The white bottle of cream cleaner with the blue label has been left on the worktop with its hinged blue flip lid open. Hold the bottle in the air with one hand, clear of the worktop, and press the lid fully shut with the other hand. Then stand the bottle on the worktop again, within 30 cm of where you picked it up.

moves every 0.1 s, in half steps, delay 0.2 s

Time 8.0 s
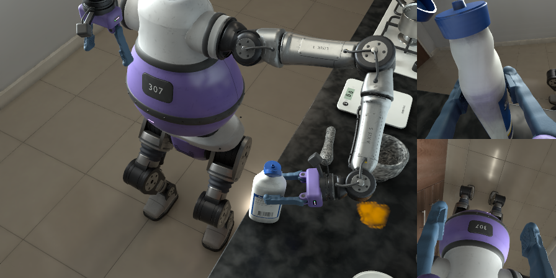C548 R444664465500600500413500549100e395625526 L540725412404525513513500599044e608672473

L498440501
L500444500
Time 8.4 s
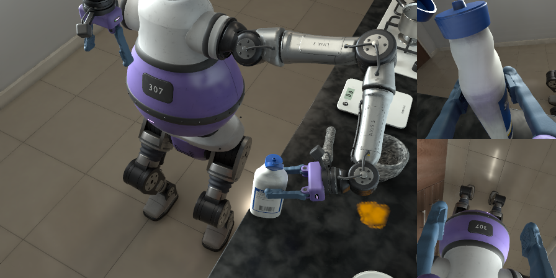C548 R444664465500600500413500549100e395625526 L540717412404526513513500599044e608668476

hold
hold
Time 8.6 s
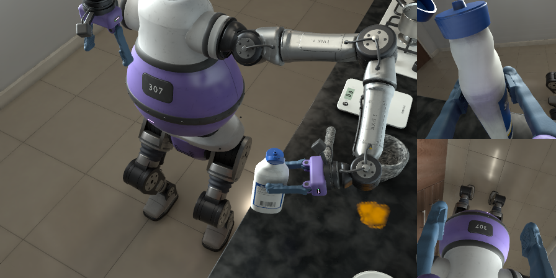C548 R444664465500600500413500549100e395625526 L540713412404526513513500599044e608666477

hold
R505502496499500498500 L492494506
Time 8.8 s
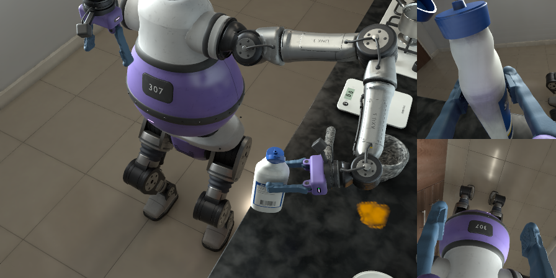C548 R444664465500600500413500549100e395625526 L540713412404526513513500599044e608666477

R511504491498500497460 L481492515500502500500
R518506484497500492460 L464488529500506500500
